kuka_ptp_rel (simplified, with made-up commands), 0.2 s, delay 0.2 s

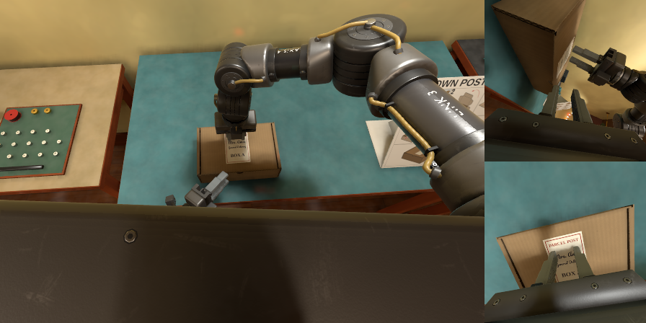R joints 76 -6 -106 78 -71 -16 -12, 478 34 102, 10 1 -99, 11 -99 0, 32. L joints 16 33 -110 114 69 -10 -69, 327 63 117, 80 -57 -18, 22 1 98, 24. Torso joints 872. Base. Camera 111 2 744, 40 1 -92, 3 -100 0

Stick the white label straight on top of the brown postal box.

R: PTP_REL {A1 -0.83, A2 0.04, A3 -0.73, A4 0.06, A5 0.76, A6 -0.80, A7 0.02}
L: PTP_REL {A1 -2.69, A2 4.15, A3 -0.45, A4 5.94, A5 -0.12, A6 0.87, A7 -2.20}
L: GRIP(40.5)
SET_torso({t1 1.2})
